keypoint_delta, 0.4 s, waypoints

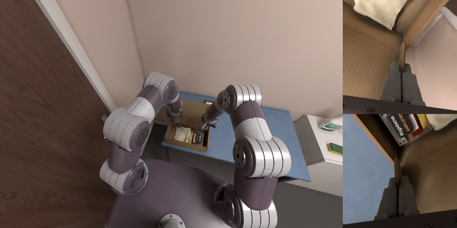R 250 755 436, 20 94 27, -82 1 57, 7. L 15 752 496, -4 94 34, -99 0 -11, 7. Base. Camera 1768, 0 82 57, 100 0 0

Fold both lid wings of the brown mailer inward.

R525501488519500503443500516 L473500502483500512556501487 B500500500
